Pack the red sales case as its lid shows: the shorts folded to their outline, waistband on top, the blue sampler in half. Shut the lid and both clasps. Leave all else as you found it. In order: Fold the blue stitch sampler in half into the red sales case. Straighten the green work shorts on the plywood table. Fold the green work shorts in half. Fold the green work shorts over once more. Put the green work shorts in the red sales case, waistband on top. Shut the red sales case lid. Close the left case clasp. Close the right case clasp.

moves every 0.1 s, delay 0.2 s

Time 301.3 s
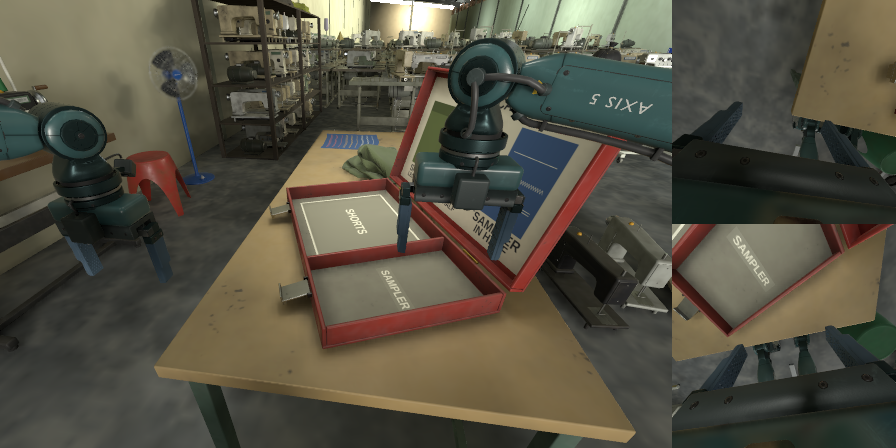C530 R541558337499600500599501486110e599515290 L424573344500600500599500486110e388506280 E508531

hold
R500498500 L500498500
R500494500e500494500 L500494500e500494500
R500488500e500487500 L500488500e500487500
R500482500e500481500 L500482500e500481500
R500477500e500479500 L500477500e500479500
R500472500e499476500 L500472500e500477499
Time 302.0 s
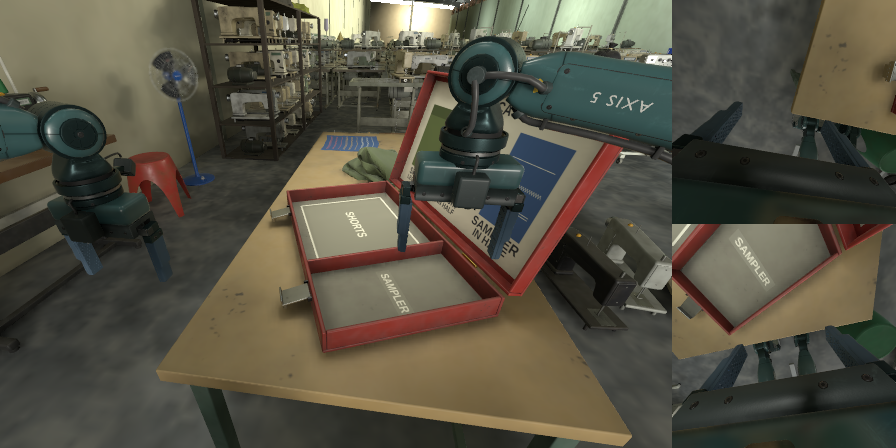C530 R541558337499600500599501486110e599515290 L424573344500600500599500486110e388507280 E508531

R500475500e499477500 L500475500e500477499
R500479500e500479500 L500479500e500478500
R500480500e500479500 L500479500e500479500
R500480500e500479500 L500480500e500479500
R500479500e500479500 L500480500e500479500
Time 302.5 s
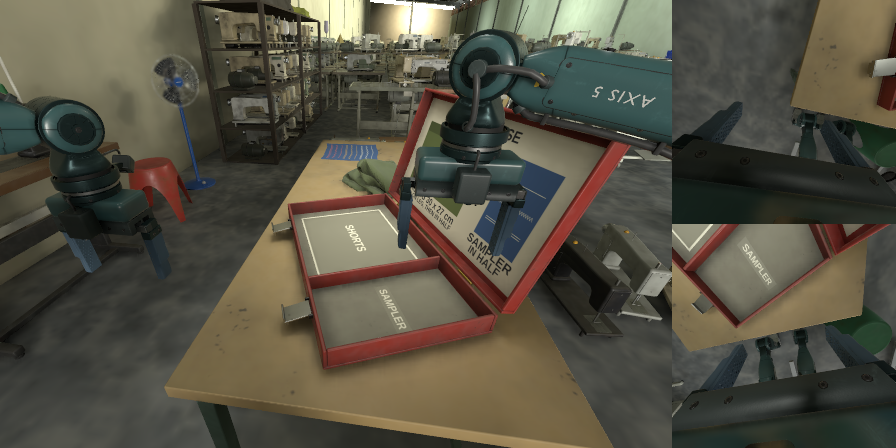C530 R541557337499600500599501486110e598515290 L424572344500600500599500486110e388507280 E508531

R500480500e500479500 L500480500e500479500
R500479500e500479500 L500479500e500479500
R500480500e500479500 L500479500e500479500
R500479500e500479500 L500479500e500479500
R500479500e500479500 L500479500e500479500
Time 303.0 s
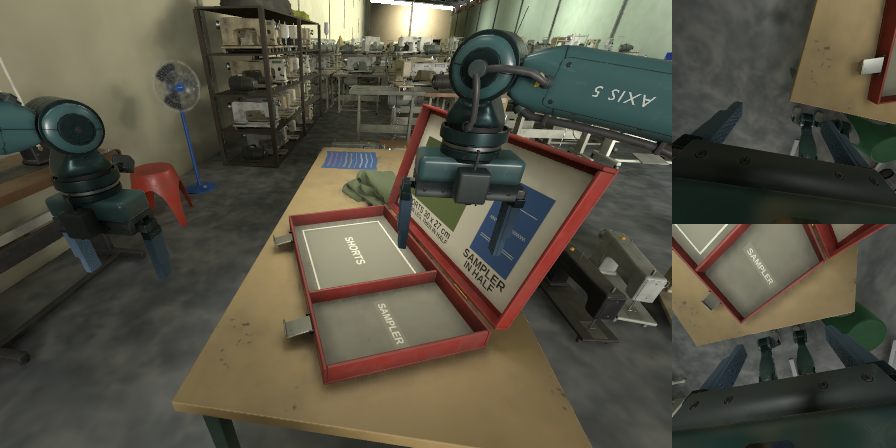C530 R541556337499600500599501486110e598515290 L424572344500600500599500486110e388507280 E508531

R500479500e500479500 L500479500e500479500
R500480500e500480500 L500480500e500479500
R500481500e500481500 L500482500e500480501
R500485500e501482500 L500485500e499482501
R500492500e501488500 L500491500e499488501
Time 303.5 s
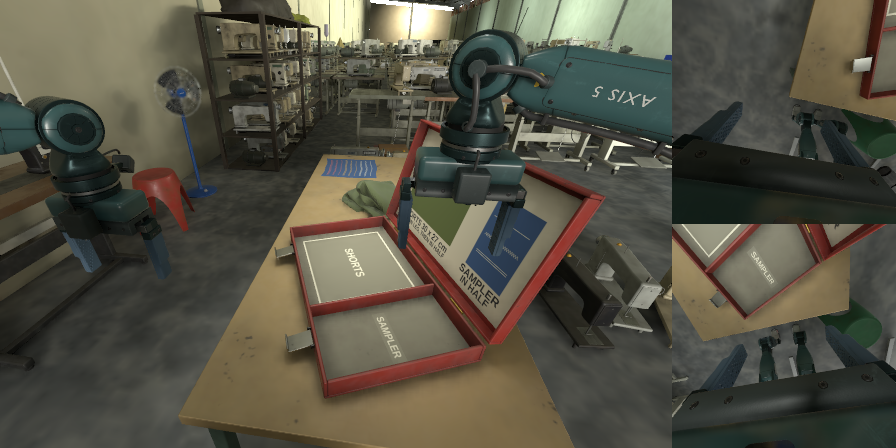C530 R541557337499600500599501486110e598515290 L424572344500600500599500486110e388507280 E508531

hold
hold
hold
R500498500
hold
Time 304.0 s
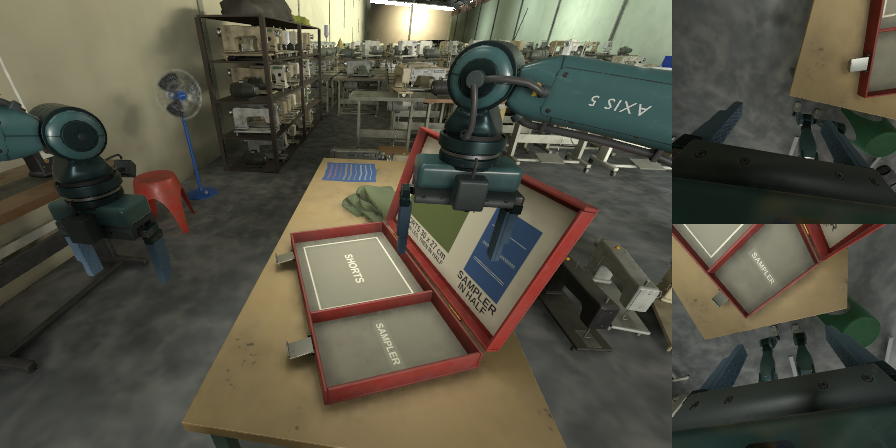C530 R541559337499600500599501486110e599515290 L424573344500600500599500486110e388506280 E508531

hold
B500501500
B500503500
B500506500
B500508500
B500510500
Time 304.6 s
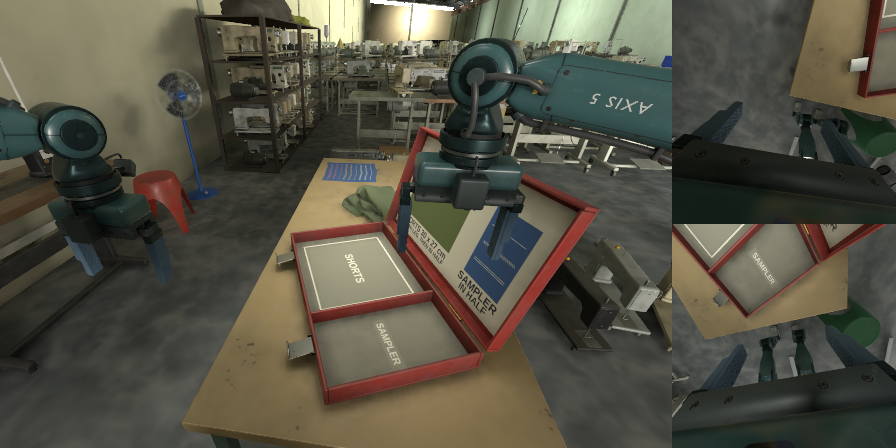C530 R541558337499600500599501486110e599515290 L424573344500600500599500486110e388506280 E508531

B500512500
B500514500
B500515500
B500517500
B500519500
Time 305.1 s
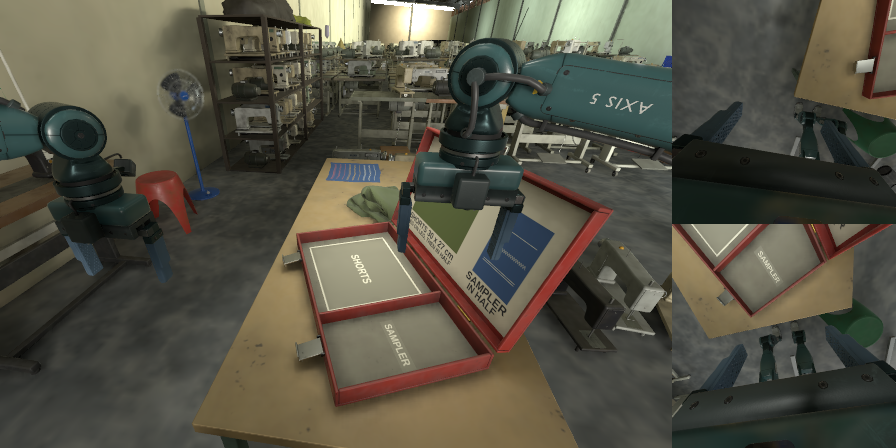C530 R541558337499600500599501486110e599515290 L424573344500600500599500486110e388506280 E508531

B500521500
B500523500
B500525501
B500526501
B500528500
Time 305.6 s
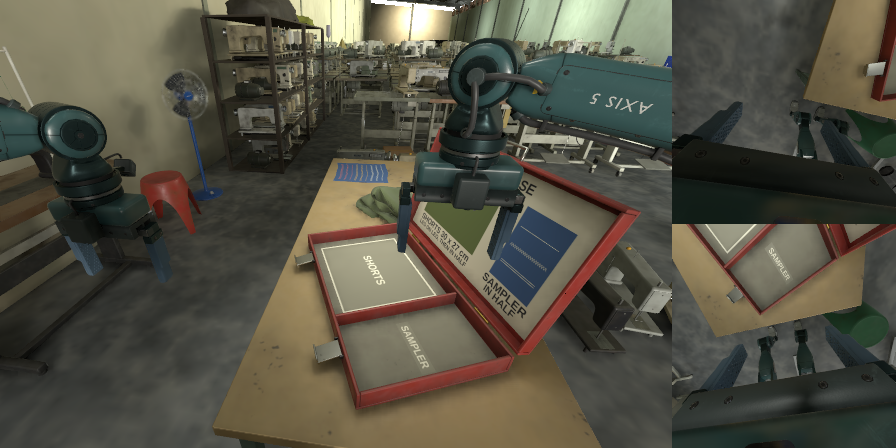C530 R541558337499600500599501486110e599515290 L424573344500600500599500486110e388506280 E508531

B500529500
B500531500
B500532500
B500533500
B500534500
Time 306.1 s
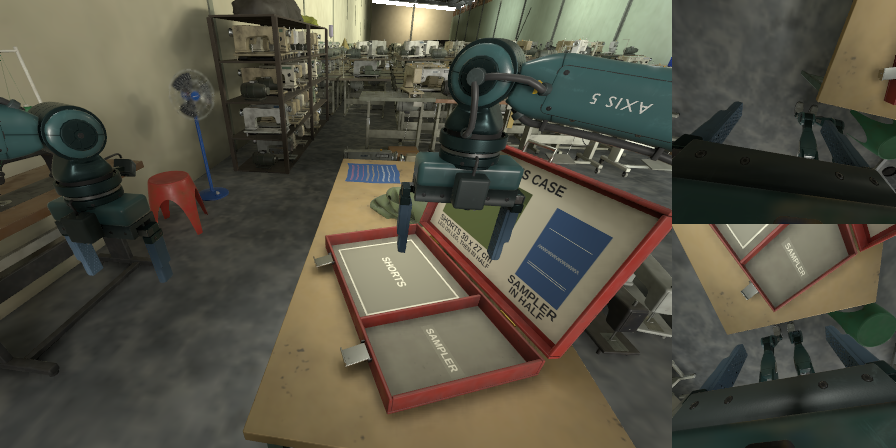C530 R541558337499600500599501486110e599515290 L424573344500600500599500486110e388506280 E508531

B500536500
B500537500
B500537501
B500538501
B500539500
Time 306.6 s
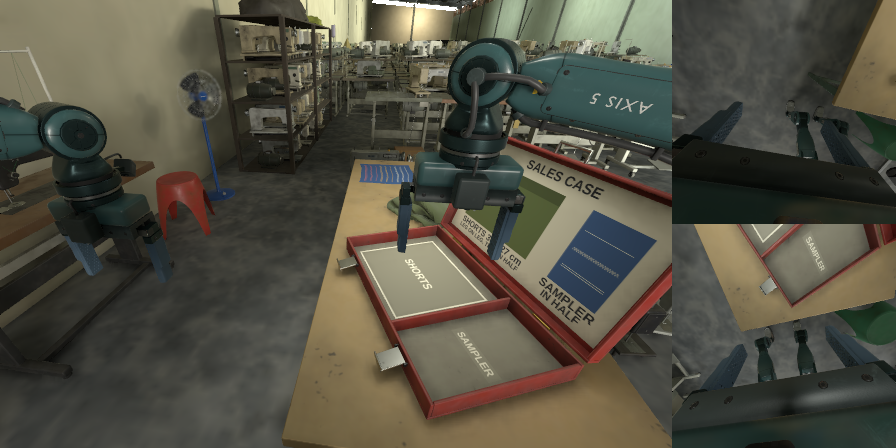C530 R541558337499600500599501486110e599515290 L424573344500600500599500486110e388506280 E508531

B500540500
B500540500
B500540500
B500541500
B500541501
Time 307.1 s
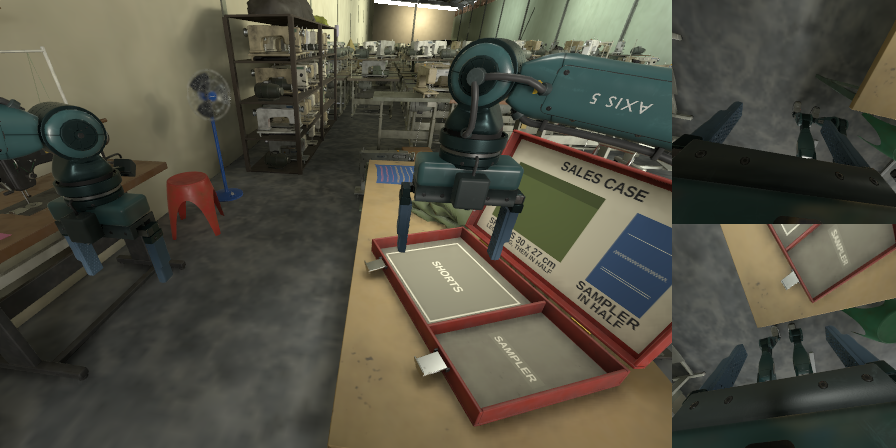C530 R541558337499600500599501486110e599515290 L424573344500600500599500486110e388506280 E508531

B500541501
B500541500
B500541500
B500541500
B500541500
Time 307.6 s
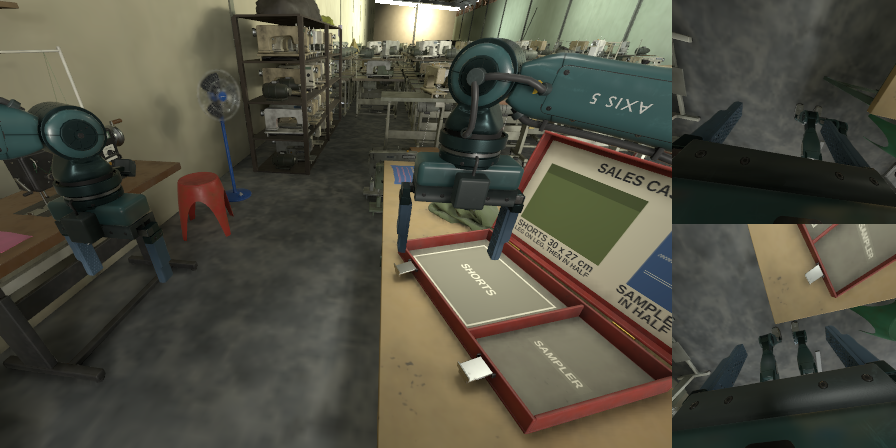C530 R541558337499600500599501486110e599515290 L424573344500600500599500486110e388506280 E508531

B500541500
B500540501
B500539501
B500538500
B500538500
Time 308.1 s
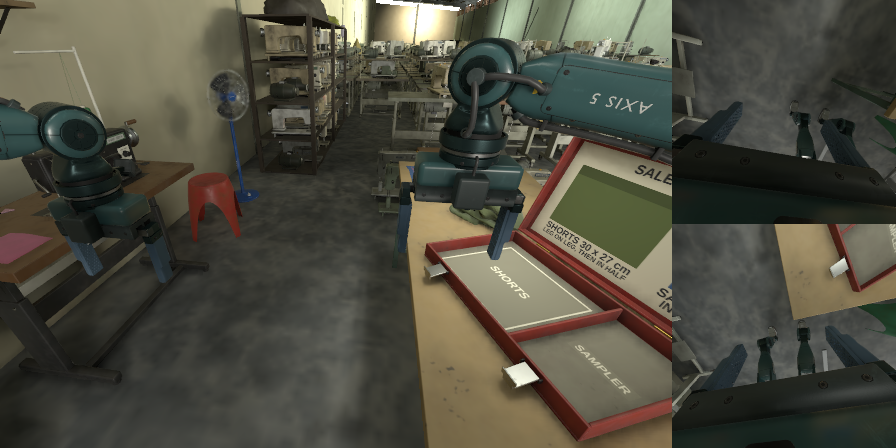C530 R541558337499600500599501486110e599515290 L424573344500600500599500486110e388506280 E508531

B500537500
B500536500
B500534500
B500533500
B500532500
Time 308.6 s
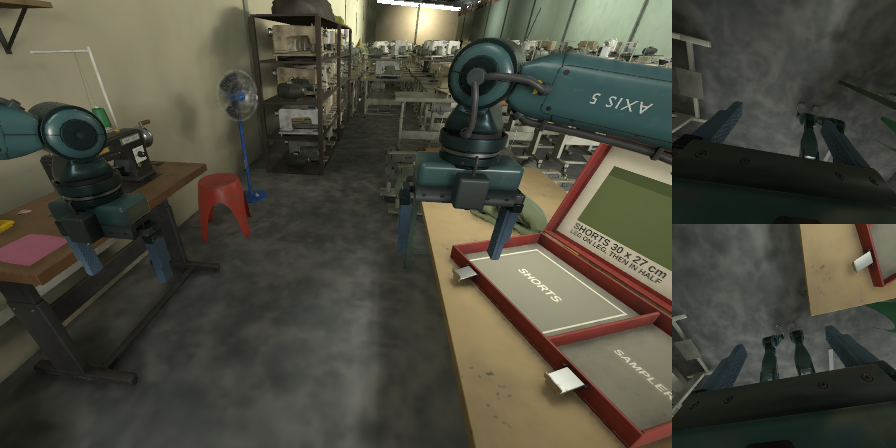C530 R541558337499600500599501486110e599515290 L424573344500600500599500486110e388506280 E508531

B500532501
B500530501
B500528500
B500526500
B500525500
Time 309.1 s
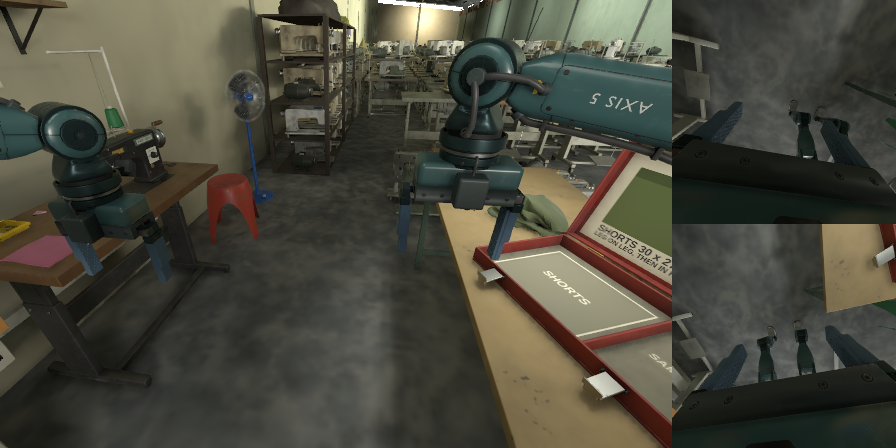C530 R541558337499600500599501486110e599515290 L424573344500600500599500486110e388506280 E508531

B500524500
B500522500
B500520500
B500518500
B500516500
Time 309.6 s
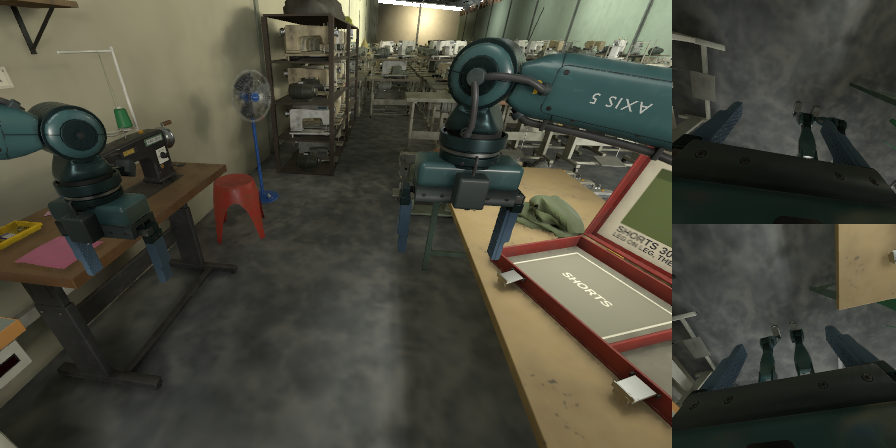C530 R541558337499600500599501486110e599515290 L424573344500600500599500486110e388506280 E508531

B500514500
B500512500
B500510500
B500508500
B500506500
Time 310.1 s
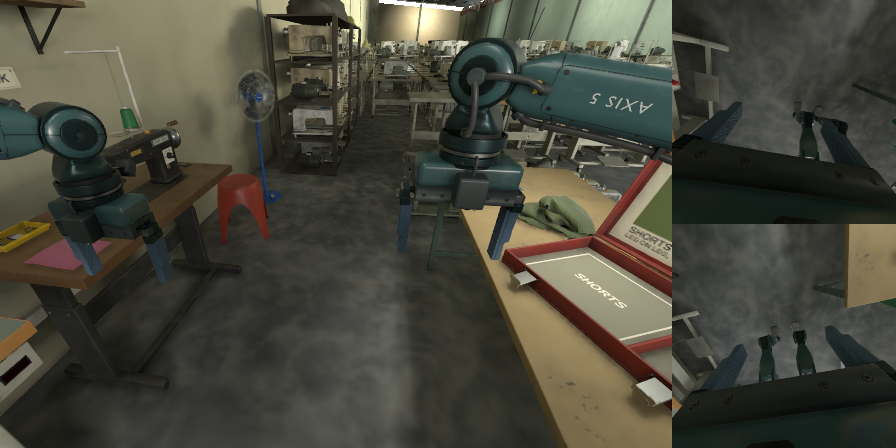C530 R541558337499600500599501486110e599515290 L424573344500600500599500486110e388506280 E508531

B500504500
hold
B501501500
B505500500
B510500500
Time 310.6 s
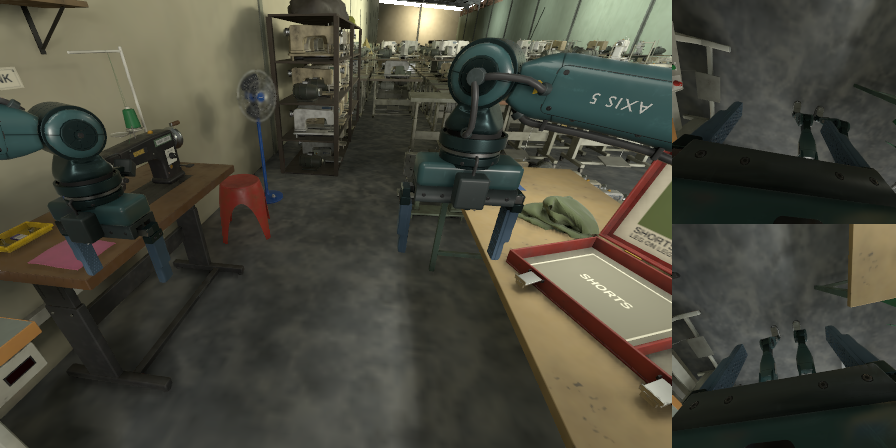C530 R541558337499600500599501486110e599515290 L424573344500600500599500486110e388506280 E508531

B515500500
B520500500
B526500500
B531500500
B535500500
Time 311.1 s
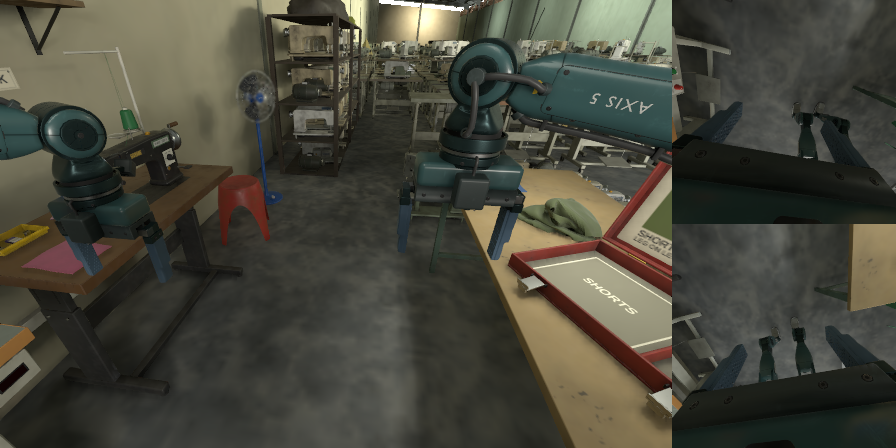C530 R541558337499600500599501486110e599515290 L424573344500600500599500486110e388506280 E508531

B539500500
B543500500
B548500500
B552500500
B555500500
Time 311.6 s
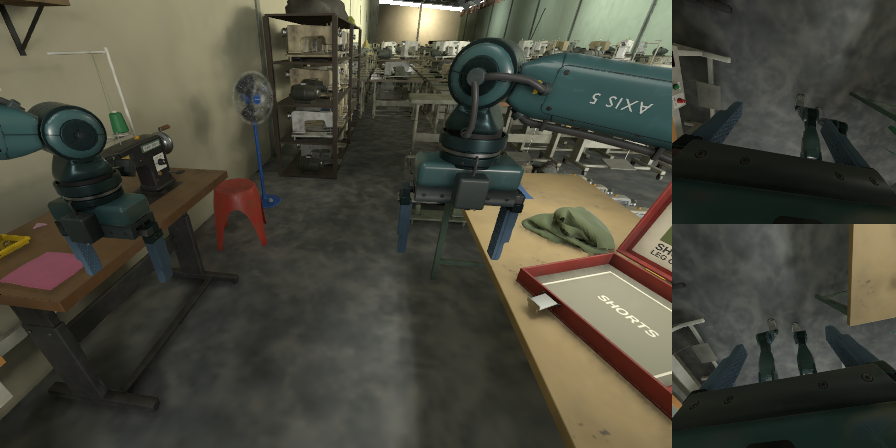C530 R541558337499600500599501486110e599515290 L424573345500600500599500486110e388506280 E508531

B559500500
B562500500
B565500499
B567500499
B569500500
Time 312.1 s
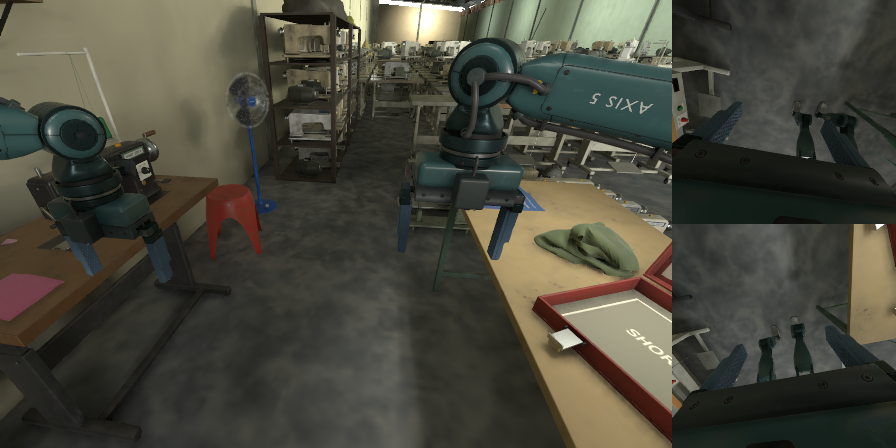C530 R541558337499600500599501486110e599515294 L424573345500600500599500486110e389506284 E508531

B571500500
B573500500
B575500500
B575500500
B576500499
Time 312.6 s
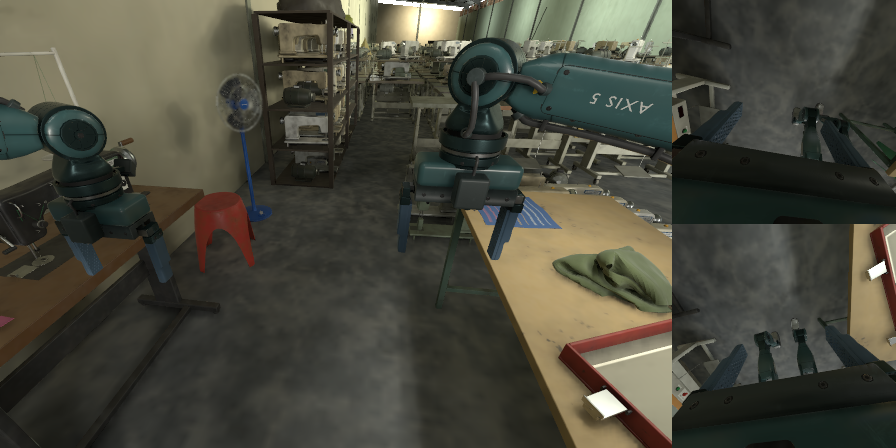C530 R541558337499600500599501486110e599515290 L424573344500600500599500486110e388506280 E508531

B576500499
B576500500
B575500500
B574500500
B573500500
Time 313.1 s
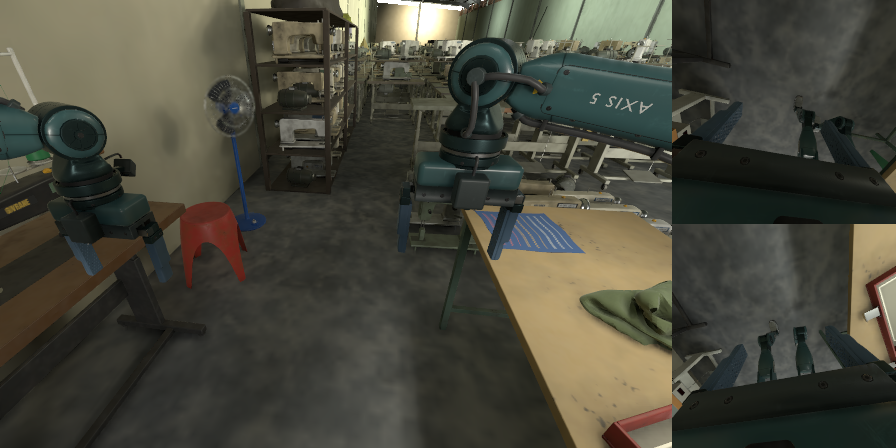C530 R541558337499600500599501486110e599515290 L424573344500600500599500486110e388506280 E508531

B572500500
B570500499
B568500499
B565500500
B562500500
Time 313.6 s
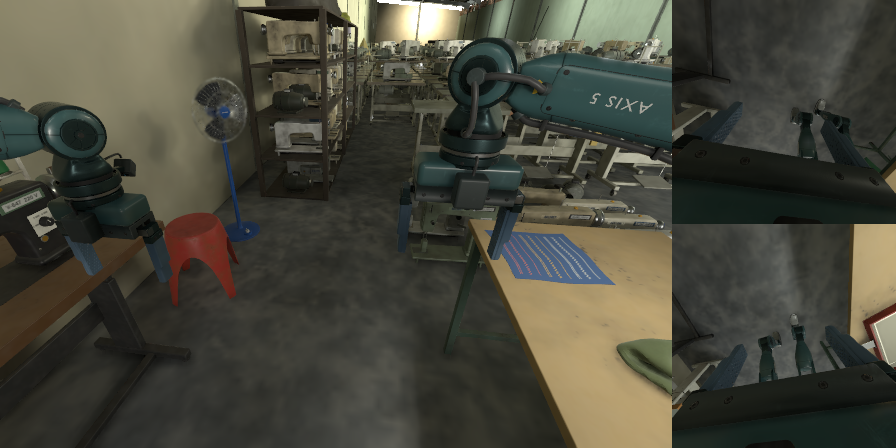C530 R541558337499600500599501486110e599515290 L424573344500600500599500486110e388506280 E508531

B559500500
B556500500
B553500500
B549500500
B544500500
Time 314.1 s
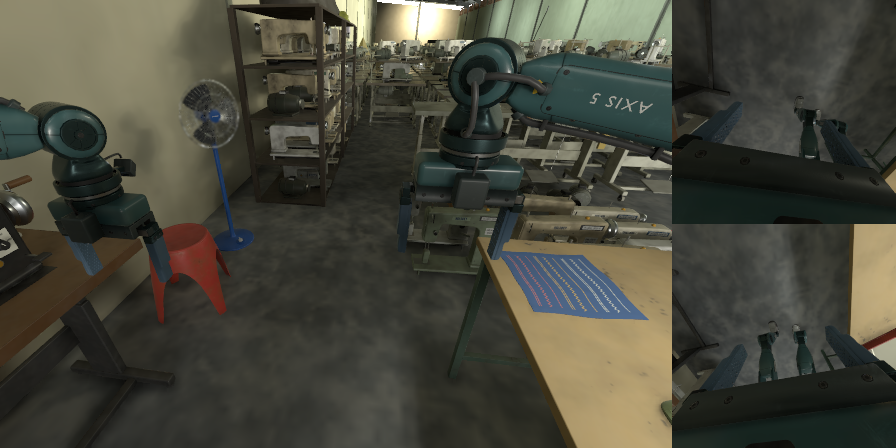C530 R541558337499600500599501486110e599515290 L424573344500600500599500486110e388506280 E508531

B540500500
B536500499
B531500499
B526500500
B521500500
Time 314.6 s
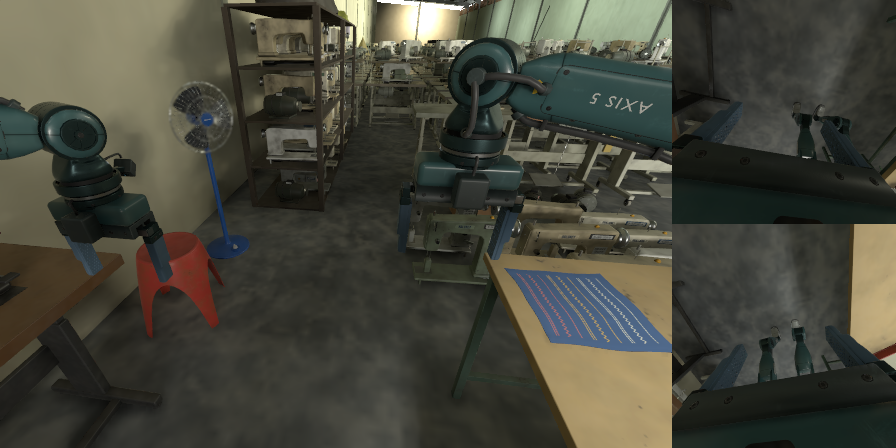C530 R541558337499600500599501486110e599515290 L424573344500600500599500486110e388506280 E508531

B516500500
B511500500
B507500500
B503501499
B501502495
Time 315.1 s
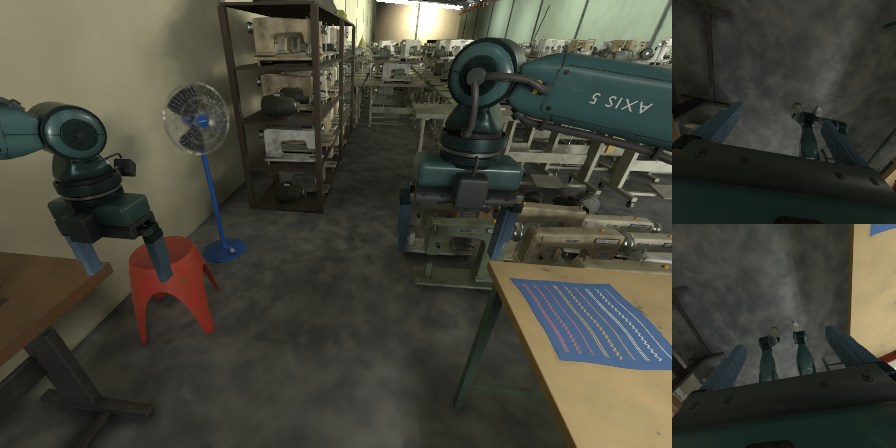C530 R541558337499600500599501486110e599515290 L424573344500600499599500486110e388506280 E508531

B503503488
B506505480
B508507473
B509509466
B511511460
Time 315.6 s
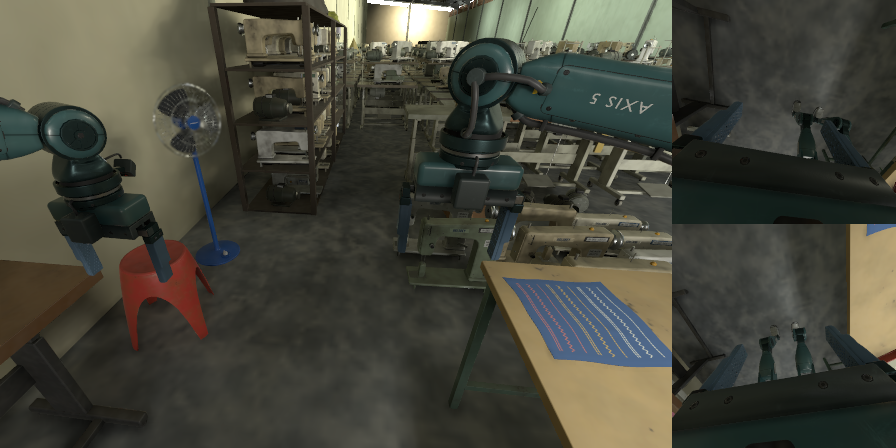C530 R541558337499600500599501486110e599515290 L424573345500600500599500486110e388506280 E508531

B513512454
B515513448
B517515442
B518516437
B520517433
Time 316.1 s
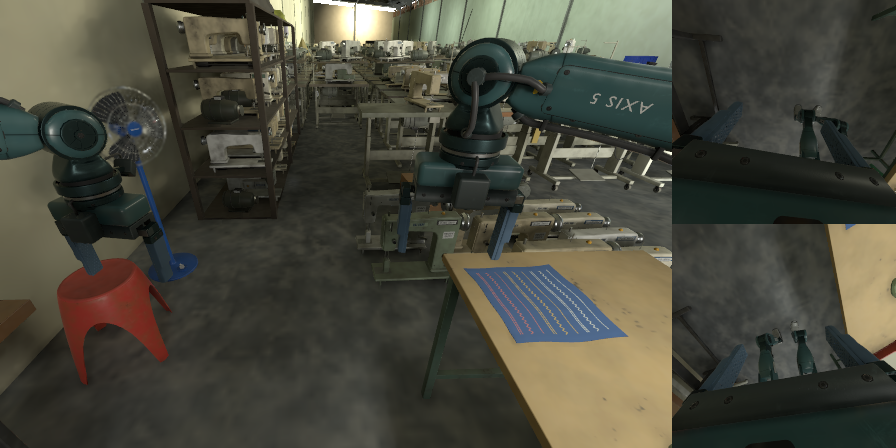C530 R541558337499600500599501486110e599515290 L424573344500600500599500486110e388506280 E508531

B521518428
B522519424
B522520422
B523520419
B524521417
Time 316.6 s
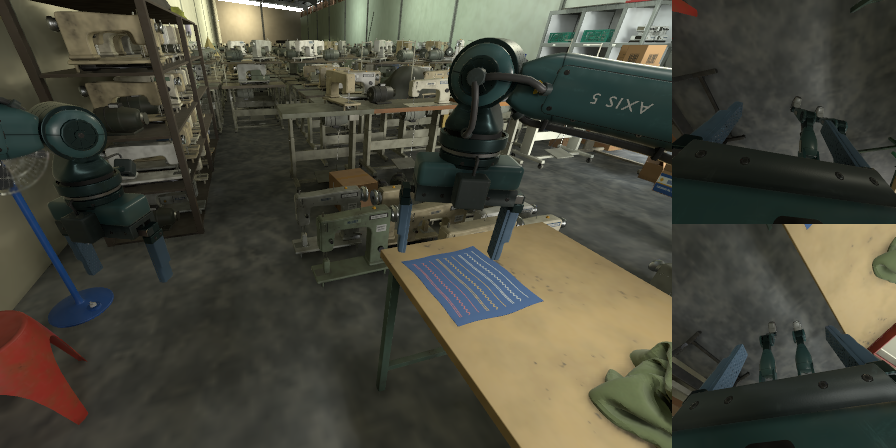C530 R541558337499600500599501486110e599515290 L424573344500600499599500486110e388506280 E508531

B525521416
B525521415
B525521414
B525521414
B525521416
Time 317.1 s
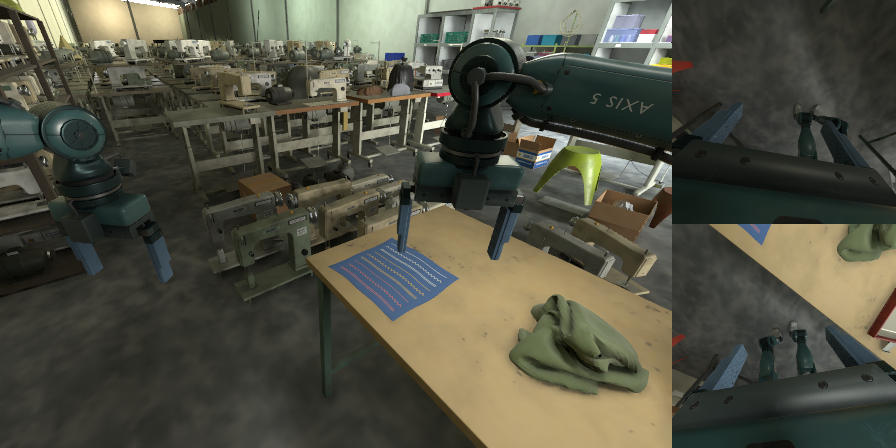C530 R541558337499600500599501486110e599515290 L424573344500600499599500486110e388506280 E508531

B524521417
B523521419
B522520422
B522519426
B521517429
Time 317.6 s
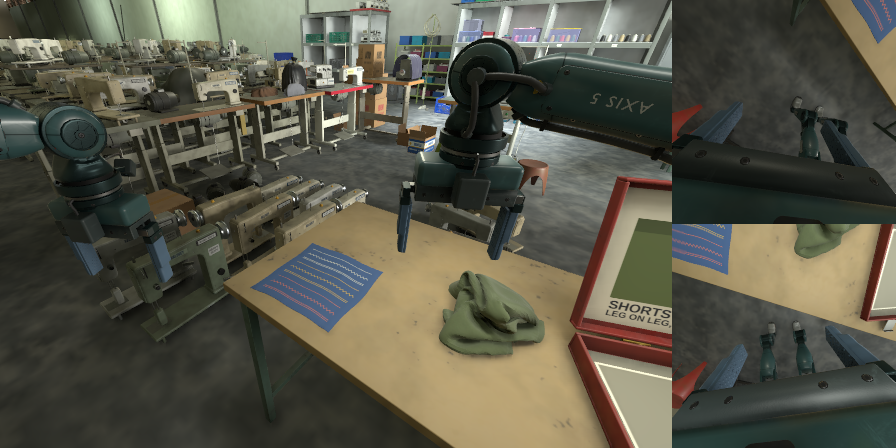C530 R541558337499600500599501486110e599515290 L424573344500600499599500486110e388506280 E508531

B519516433
B517516438
B516515444
B515513449
B513512455
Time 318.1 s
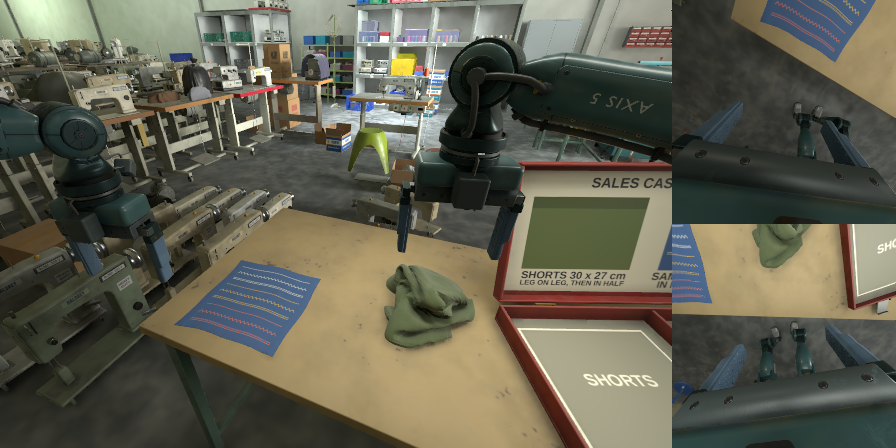C530 R541558337499600500599501486110e599515290 L424573344500600499599500486110e388506280 E508531

B511510461
B509508468
B507507474
B505505481
B503503488
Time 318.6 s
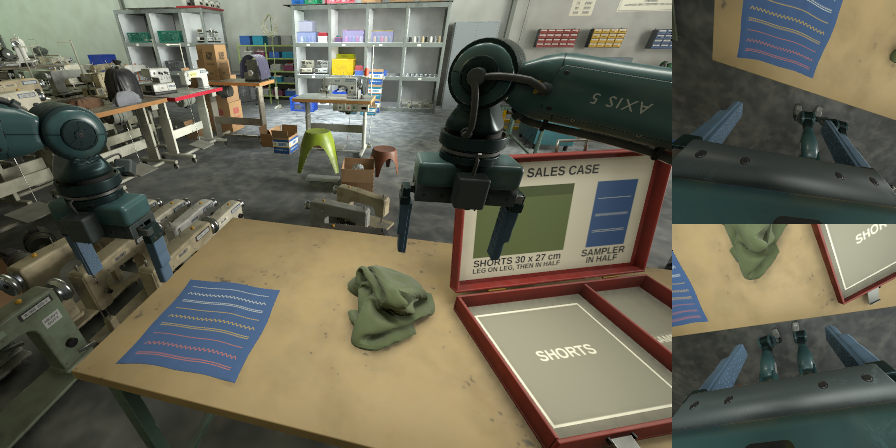C530 R541558337499600500599501486110e599515290 L424573344500600499599500486110e388506280 E508531

hold
hold
hold
hold
hold
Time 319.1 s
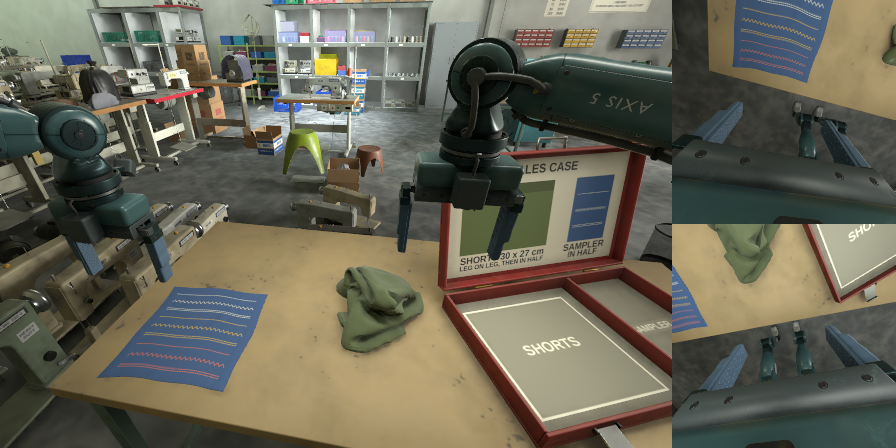C530 R541558337499600500599501486110e599515290 L424573344500600500599500486110e388506280 E508531

E496508
E485528
E473549
E468558
E474546
hold
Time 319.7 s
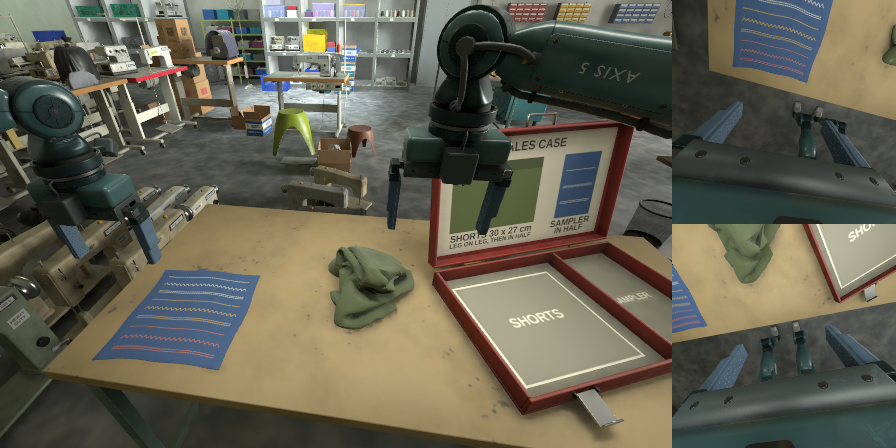C535 R536556340499600500600501491110e596513295 L419571341500600500600500491110e386505275 E505536

hold
hold
hold
hold
hold
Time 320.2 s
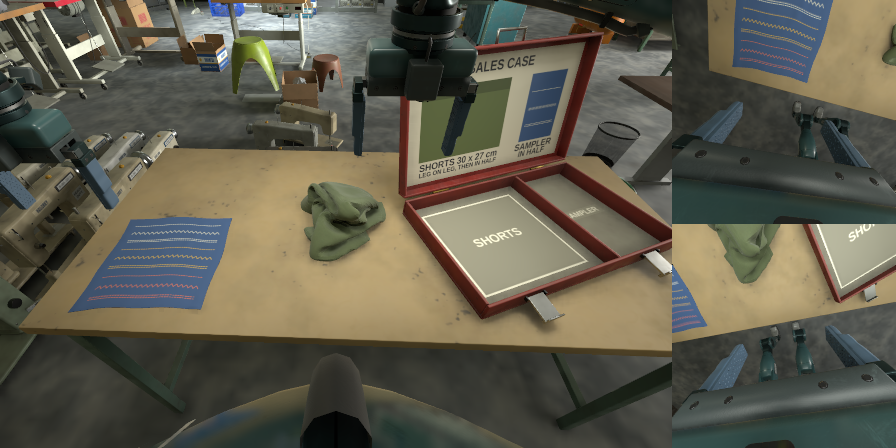C544 R526554344499600500600501500110e590510306 L409569335500600500600500500110e382502267 E500545

hold
B500501500
B502504500
B503509500
B505513500
B506517500
B507520501
B508523501
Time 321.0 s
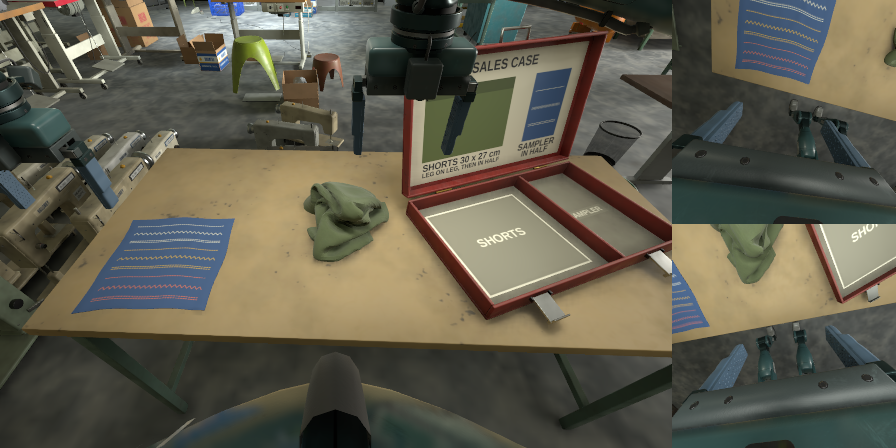C544 R526554344499600500600501500110e590510306 L409569335500600500600500500110e382502267 E500545

B510526500
B511529500
B512532501
B512534501
B513535500
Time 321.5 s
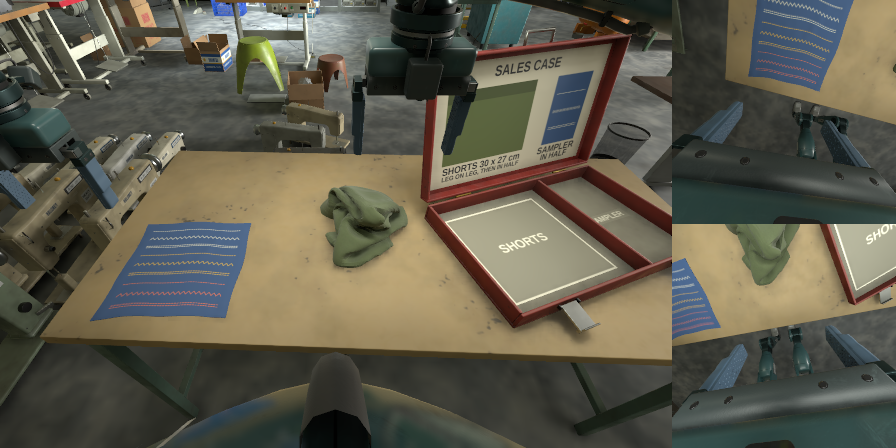C544 R526554344499600500600501500110e590510306 L409569335500600500600500500110e382502267 E500545

B514537500
B514538501
B514539501
B514539501
B514539500
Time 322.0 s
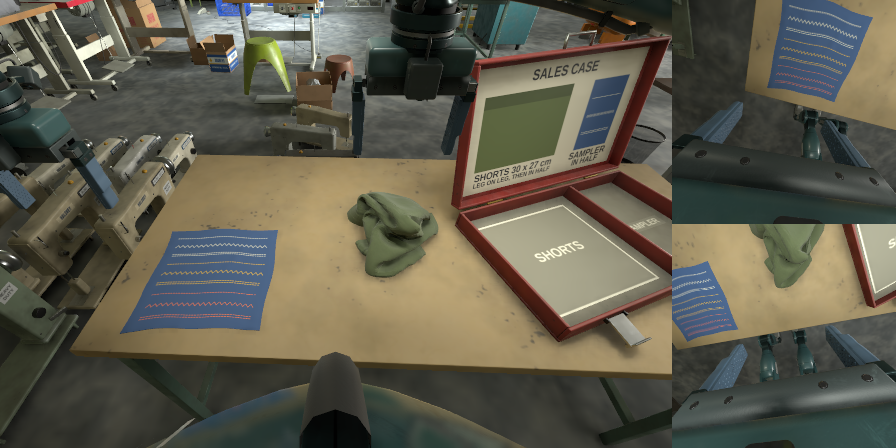C544 R526554344499600500600501500110e589510305 L409569335500600500600500500110e382502267 E500545

B514538500
B514537500
B513536501
B513535501
B512532501
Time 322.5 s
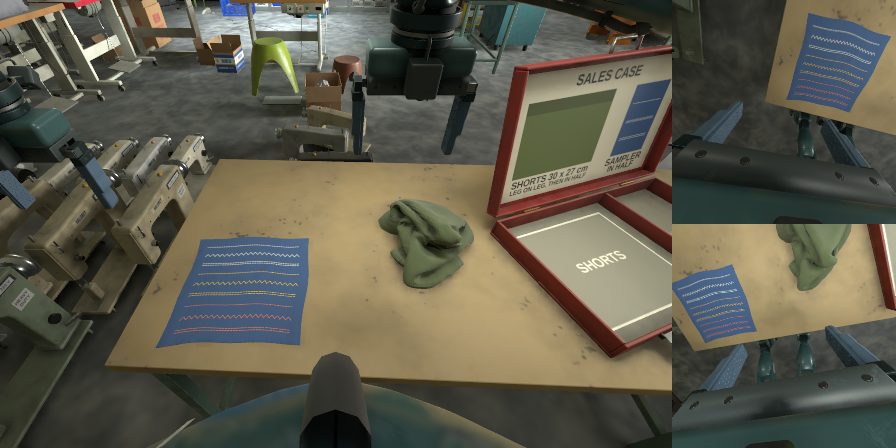C544 R526554344499600500600501500110e590510305 L409569335500600500600500500110e383502267 E500545

B511530500
B510527500
B509524500
B507521501
B506517501
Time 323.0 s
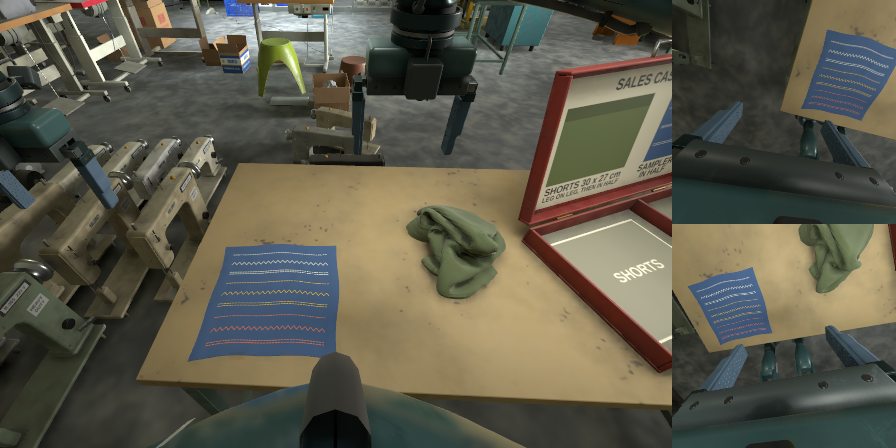C544 R526554344499600500600501500110e590510305 L409569335500600500600500500110e382502267 E500545

B505513500
B504510500
B502506500
hold
hold
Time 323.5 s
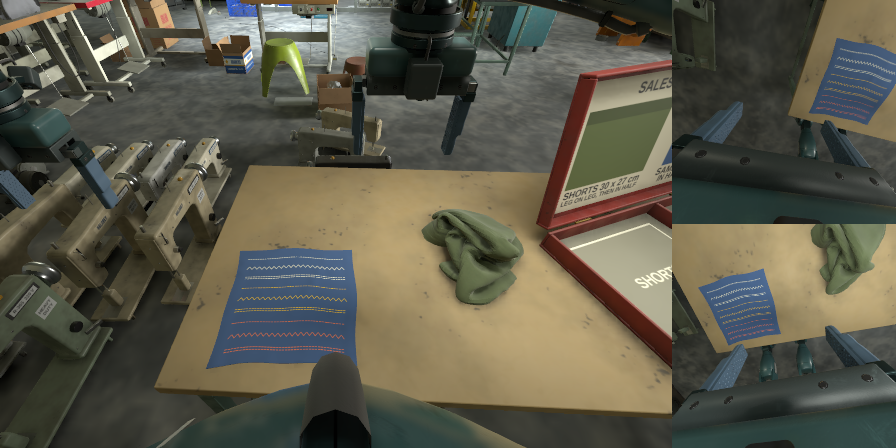C544 R526554344499600500600501500110e590510305 L409569335500600500600500500110e382502267 E500545

hold
hold
hold
hold
hold
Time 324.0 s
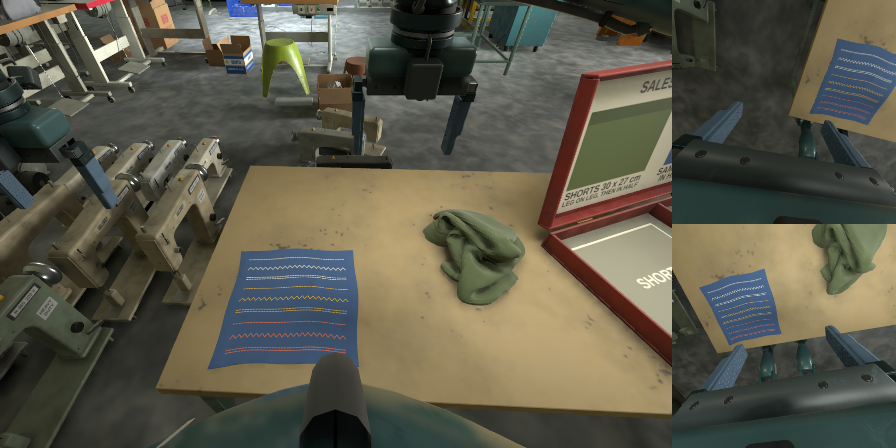C544 R526554344499600500600501500110e590510305 L409569335500600500600500500110e382502267 E500545

hold
L499500500
L497499500501499500500
L495497500502498499500
L492496500502498498500e497500492
L489495500503497498500e497499490
L487494499504496498500e495500487
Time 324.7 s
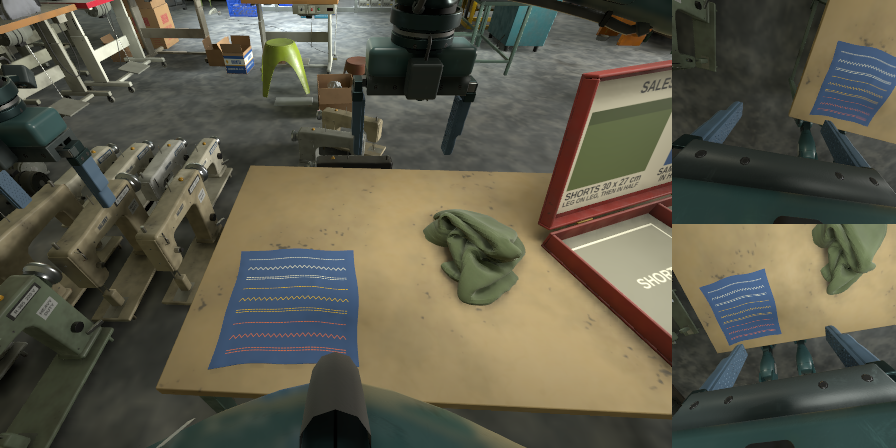C544 R526554344499600500600501500110e590510305 L409568335500600501600500501110e382502265 E500545

L486494499505495498500e493503485
L484494499505495497500e493504484
L483494499506495496500e493505483
L482493498506495495500e492507480
L483494498507494495500e491510480
